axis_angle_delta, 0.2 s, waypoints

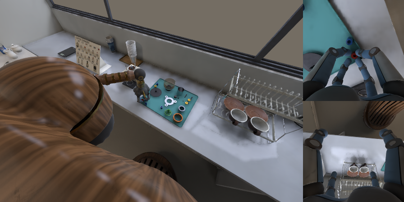R 365 -469 1303, 0 0 -100, 61 79 0, 195, tips 0 -110 179, 109 0 179, 0 109 179, -109 0 179. L 488 417 912, 0 0 -100, -98 -18 0, 26, tips 0 23 179, 23 0 179, 0 -23 179, -23 0 179. Base. Camera 92 41 1653, 47 33 -82, 57 -82 0

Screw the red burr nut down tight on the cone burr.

right position: 0.0 0.0 0.0; middle: 0.0 0.0 0.0; ring: 0.0 0.0 0.0
left position: 0.9 -0.7 -0.1; gripper: 2.6; index: 0.0 0.0 0.1; middle: 0.0 0.0 0.0; ring: 0.0 0.0 0.0
base: 0.0 0.0 0.0
